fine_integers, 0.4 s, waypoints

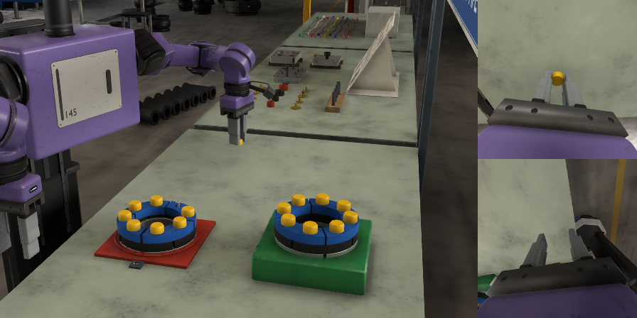R 392 -415 115, 0 0 -100, -96 -26 0, 44. L 317 333 69, 1 0 -100, 7 -100 0, 25. Base. Camera 1167 -917 595, -52 77 -36, 83 56 0
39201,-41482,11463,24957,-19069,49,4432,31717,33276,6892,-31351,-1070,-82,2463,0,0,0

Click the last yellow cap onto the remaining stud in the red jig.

39241,-41535,11422,24959,-19070,34,4432,36016,18750,10707,-31370,-1083,-27,0,1,0,-2
